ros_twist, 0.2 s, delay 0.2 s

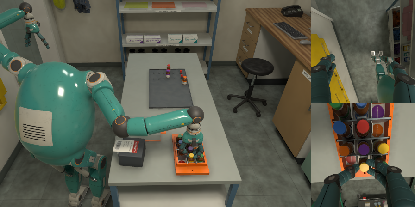R -134 -743 919, -2 -2 -100, 25 -97 2, 14, tips 0 -16 146, 12 16 147, -12 16 146. L 376 355 1126, 0 0 -100, 0 -100 0, 126, tips 0 75 145, 12 -74 147, -12 -74 147. Base. Camera -884 -760 1772, 77 19 -61, 24 -97 0

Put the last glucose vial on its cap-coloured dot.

right_twist: {linear: {x: 0.000, y: 0.000, z: 0.000}, angular: {x: 0.00, y: 0.00, z: 0.00}}
right_gripper: {position: 0.013}
right_thumb: {thumb_x: 0.000, thumb_y: -0.020, thumb_z: 0.008}
right_index: {index_x: 0.000, index_y: 0.015, index_z: 0.001}
right_middle: {middle_x: 0.000, middle_y: 0.020, middle_z: 0.005}
left_twist: {linear: {x: 0.000, y: 0.000, z: 0.000}, angular: {x: 0.00, y: 0.00, z: 0.00}}
left_gripper: {position: 0.126}
left_thumb: {thumb_x: 0.000, thumb_y: 0.000, thumb_z: 0.000}
left_index: {index_x: 0.000, index_y: 0.000, index_z: 0.000}
left_middle: {middle_x: 0.000, middle_y: 0.000, middle_z: 0.000}
cmd_vel: {linear: {x: 0.000, y: 0.000}, angular: {z: 0.00}}
